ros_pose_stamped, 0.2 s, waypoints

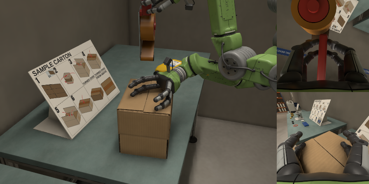R 566 110 214, 64 75 -18, 76 -65 0, 109, tips 18 -63 147, 18 62 147, -18 61 147, -18 -61 147. L 583 -75 480, 87 -12 -48, -1 97 -26, 15, tips 19 16 145, 18 -15 145, -18 -16 145, -18 15 145. Base. Camera 452 887 651, 15 -87 -47, -99 -17 -1
right_pose: {position: {x: 0.5658, y: 0.1103, z: 0.2137}, orientation: {x: -0.696, y: -0.324, z: -0.582, w: 0.269}}
right_gripper: {position: 0.1091}
right_thumb: {thumb_x: 0.0181, thumb_y: -0.0630, thumb_z: 0.1468}
right_index: {index_x: 0.0184, index_y: 0.0621, index_z: 0.1469}
right_middle: {middle_x: -0.0184, middle_y: 0.0613, middle_z: 0.1466}
right_ring: {ring_x: -0.0184, ring_y: -0.0610, ring_z: 0.1466}
left_pose: {position: {x: 0.5834, y: -0.0750, z: 0.4802}, orientation: {x: -0.068, y: 0.859, z: -0.110, w: 0.496}}
left_gripper: {position: 0.0150}
left_thumb: {thumb_x: 0.0187, thumb_y: 0.0158, thumb_z: 0.1449}
left_index: {index_x: 0.0184, index_y: -0.0152, index_z: 0.1451}
left_middle: {middle_x: -0.0184, middle_y: -0.0158, middle_z: 0.1455}
left_ring: {ring_x: -0.0184, ring_y: 0.0153, ring_z: 0.1452}
base: {forward: 0.0000, left: 0.0000, turn_left: 0.000}

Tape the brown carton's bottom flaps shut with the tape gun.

right_pose: {position: {x: 0.5643, y: 0.1099, z: 0.1992}, orientation: {x: -0.702, y: -0.331, z: -0.570, w: 0.269}}
right_gripper: {position: 0.1092}
right_thumb: {thumb_x: 0.0181, thumb_y: -0.0629, thumb_z: 0.1469}
right_index: {index_x: 0.0184, index_y: 0.0624, index_z: 0.1468}
right_middle: {middle_x: -0.0184, middle_y: 0.0639, middle_z: 0.1465}
right_ring: {ring_x: -0.0184, ring_y: -0.0660, ring_z: 0.1456}
left_pose: {position: {x: 0.5784, y: -0.1181, z: 0.4676}, orientation: {x: -0.038, y: 0.864, z: -0.059, w: 0.499}}
left_gripper: {position: 0.0000}
left_thumb: {thumb_x: 0.0189, thumb_y: -0.0129, thumb_z: 0.1284}
left_index: {index_x: 0.0174, index_y: 0.0240, index_z: 0.1181}
left_middle: {middle_x: -0.0194, middle_y: 0.0250, middle_z: 0.1194}
left_ring: {ring_x: -0.0189, ring_y: -0.0214, ring_z: 0.1244}
